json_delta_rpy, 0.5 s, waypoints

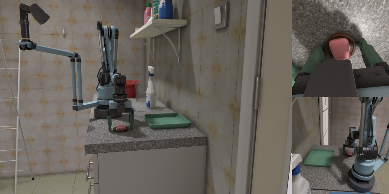R 231 -161 13, 0 0 -100, -71 -71 0, 87. Camera 908 -946 329, -56 81 -17, 82 57 0

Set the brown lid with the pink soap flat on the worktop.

{"arm": {"position": {"x": 0.1, "y": 0.0, "z": 24.6}, "grip": 1.00}}
